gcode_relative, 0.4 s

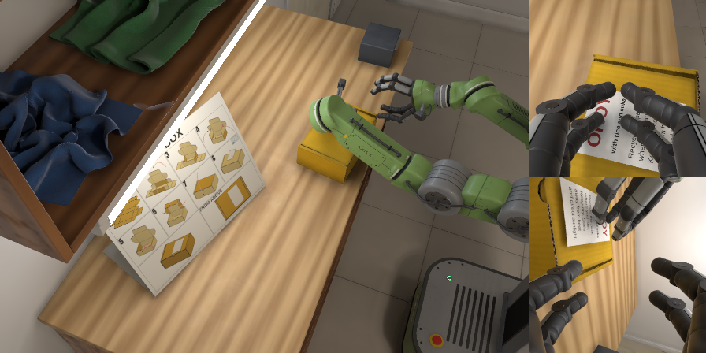R 559 -147 1013, 92 2 -40, 40 -6 91, 65, tips 18 -41 147, 18 40 147, -18 40 147, -18 -40 147. L 660 -96 967, 4 -71 -70, -100 -4 -2, 4, tips 18 10 147, 18 -10 146, -18 -22 151, -18 11 147. Base. Camera 488 886 1999, 22 -55 -81, -93 -38 0

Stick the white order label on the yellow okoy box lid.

T1 G91 G1 X22.3 Y-76.5 Z19.9 A0.0 B0.0 C0.0 S69.8
T2 G91 G1 X-49.8 Y-0.2 Z0.1 A-0.1 B-0.1 C0.1 S3.6
T2 M100 (middle) 0.0 8.1 -2.6
